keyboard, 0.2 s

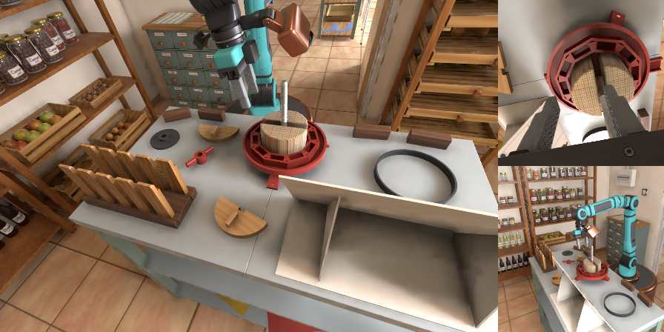R -30 301 498, 19 98 -7, 31 0 95, 52. Camera 508, -8 74 67, 99 10 0

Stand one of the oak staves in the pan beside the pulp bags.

> a45 f1 s30 i1 j2 x24
